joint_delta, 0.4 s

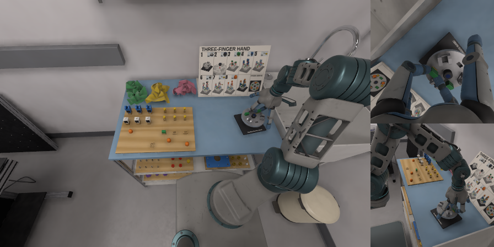R joints 65 -45 21 111 -5 41 -118, 509 -266 92, 14 2 -99, -19 98 -1, 15, tips 0 -17 156, 109 0 150, 0 17 156, -97 0 156. Torso joints 591. Base. Head -2 57. Camera 10 160 731, 55 -2 -83, -3 -100 0

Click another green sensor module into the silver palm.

R499501515503501483498485t500520488i500500500m500465475r500500500 B500500500 E499499
